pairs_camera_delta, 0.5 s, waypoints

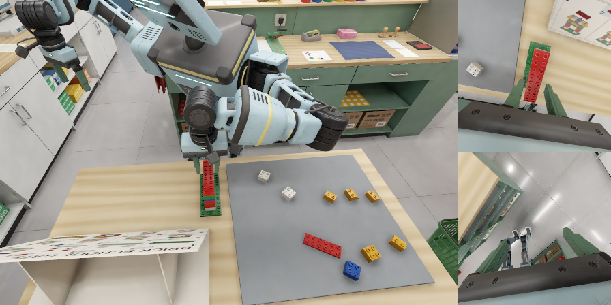R -536 -243 773, 0 68 73, -87 -36 33, 110. L -61 45 631, 0 68 73, -100 6 -7, 41. Base. Camera 625, 0 -68 -73

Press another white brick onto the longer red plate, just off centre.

R: position x=+0 y=+1 z=+0 | L: position x=+68 y=-14 z=+15 rotation rx=-0.2 ry=+7.5 rz=+8.1 grip=-1 | base forward=+0 left=+0 turn_left=+0.0
